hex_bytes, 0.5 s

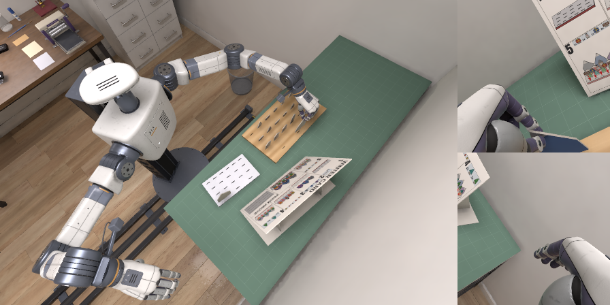R -257 713 -52, 0 100 0, 95 0 -32, 96, tips 15 -12 123, 21 106 124, 4 106 125, -13 107 122, -28 104 102. L 281 928 562, 7 100 -6, -77 9 63, 0, tips 15 -40 124, 17 -54 126, 7 -44 65, -10 -41 58, -21 -40 53. Base. Camera 1877, -7 92 39, 100 8 0

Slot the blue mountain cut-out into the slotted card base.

800800800800800800000800800800800800800800800800800800800800800800B7E879765819809819FFE8008008008008008008007F37EE7F47F77FB800800800800800800
